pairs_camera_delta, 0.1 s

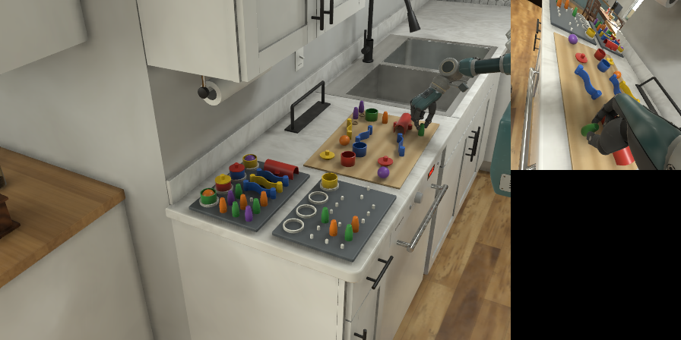R 612 -163 1962, 4 85 52, -95 19 -24, 5, tips 15 32 124, 16 60 125, 6 43 71, -10 40 62, -20 39 57. Base. Camera 955, -5 -85 -52

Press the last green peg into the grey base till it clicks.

position x=-4 y=-21 z=-17 grip=-5 thumb thumb_x=+1 thumb_y=+11 thumb_z=-3 index index_x=+1 index_y=-9 index_z=-3 middle middle_x=+0 middle_y=+0 middle_z=-3 ring ring_x=+0 ring_y=+0 ring_z=-3 little little_x=+1 little_y=+1 little_z=-2
